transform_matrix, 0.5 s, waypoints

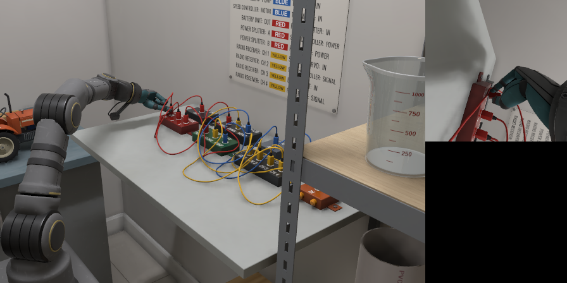R 582 304 39, 59 -58 -56, 75 64 12, 0, tips 1 33 102, 14 47 107, 5 38 53. Base. Camera -135 -864 511, 56 73 -39, 80 -61 0
matrix: -0.293 0.755 0.587 0.582 0.496 0.645 -0.581 0.304 -0.817 0.121 -0.563 0.039; gripper: 0.000; thumb: 0.001 0.033 0.102; index: 0.014 0.047 0.107; middle: 0.005 0.038 0.053
base: 0.000 0.000 0.000

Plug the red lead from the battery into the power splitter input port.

matrix: -0.298 0.762 0.575 0.582 0.493 0.639 -0.591 0.295 -0.817 0.108 -0.566 0.035; thumb: 0.015 0.056 0.092; index: 0.020 0.015 0.089
base: 0.000 0.000 -0.001
